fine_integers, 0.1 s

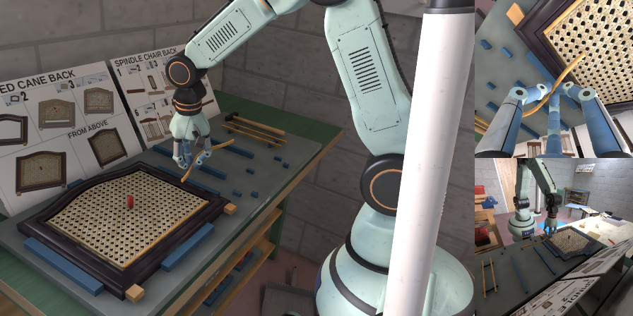R 423 4 109, -2 -10 -100, 94 35 -5, 5, tips 0 -12 147, 8 6 146, -8 5 145. Base. Camera -36 680 586, 38 -79 -48, -87 -48 10
42259,370,10897,17608,25454,-1385,464,0,-1157,14689,792,552,14570,-809,542,14521,0,0,0

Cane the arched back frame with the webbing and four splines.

45537,4483,10860,17931,25466,-1364,0,0,-159,14191,539,-110,14243,-685,-139,14311,-1,0,0
